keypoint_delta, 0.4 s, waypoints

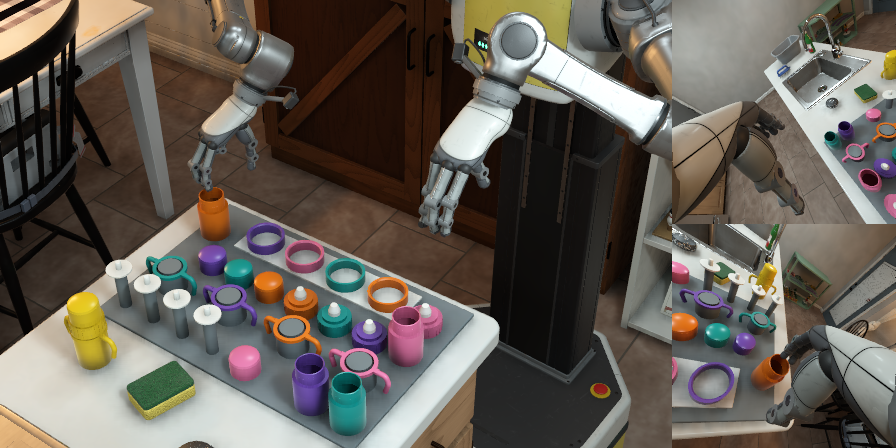R -236 1236 1680, 0 100 0, -86 0 -51, 79, tips 11 3 134, 26 99 135, 6 98 135, -11 44 72. L 137 961 1234, 0 100 0, 63 0 77, 104, tips 9 10 133, 25 -112 135, 7 -113 135, -11 -113 131. Base. Camera 1366, -2 63 78, 100 3 0

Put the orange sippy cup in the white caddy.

R467503478507501493491500503t500500500i500499500m500499500r499500500 L500499500500501501500501501 B500500500
